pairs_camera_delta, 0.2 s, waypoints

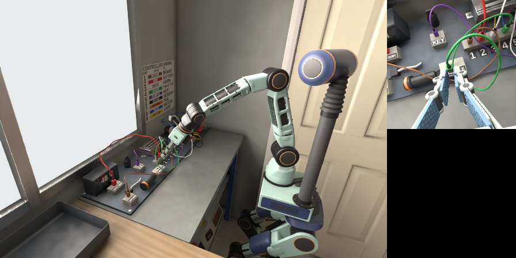R -133 121 1063, -51 67 54, 43 -34 84, 12. Base. Camera 678, 3 -91 -40

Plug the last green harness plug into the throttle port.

position x=-14 y=+26 z=+17 rotation rx=+1.8 ry=-3.0 rz=+0.7 grip=-12 | base forward=+0 left=+0 turn_left=+0.0
